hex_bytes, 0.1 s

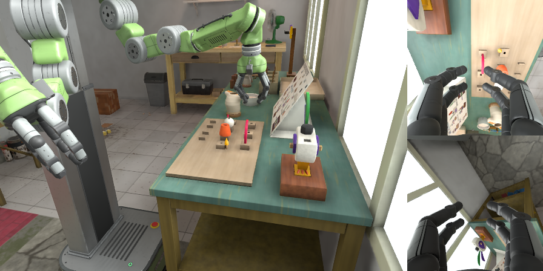R -234 216 388, 54 82 -18, -52 49 70, 44, tips 19 -30 147, 18 30 146, -18 30 146, -18 -30 147. L 159 276 907, 8 99 9, -96 5 27, 30, tips 19 23 146, 18 -23 147, -18 -23 146, -18 23 147. Base. Camera 490, -2 41 91, 100 4 0

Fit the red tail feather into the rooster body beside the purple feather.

800800800800800800A6080080080080080080080080080080080080083A8358577F372180EC3B800800800800800800800800800800800800800800800
